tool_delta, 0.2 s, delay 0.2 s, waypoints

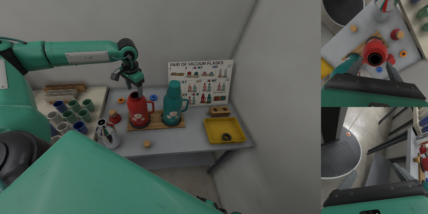R 129 740 43, -68 68 29, -44 -69 58, 110. L -128 467 494, -1 100 0, -74 0 67, 72. Base. Head 27 50. Camera 735, 0 77 64, 100 0 0

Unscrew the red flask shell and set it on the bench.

R500500500500500499500 L500500528500500499500 B500500500
